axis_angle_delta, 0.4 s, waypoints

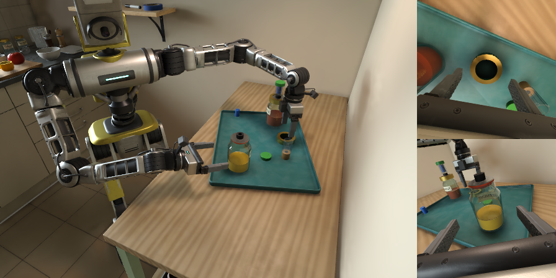R 398 224 85, 10 98 -17, 99 -10 0, 110. L 366 564 70, 0 0 -100, 89 -45 0, 88. Base. Camera 972 -100 616, -73 37 -58, 47 88 -2

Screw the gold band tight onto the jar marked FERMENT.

right rotation: -0.23 -0.58 0.78 0.1
left position: 0.0 0.1 -4.9; rotation: 0.26 -0.08 0.96 0.4
base: 0.0 0.0 0.0
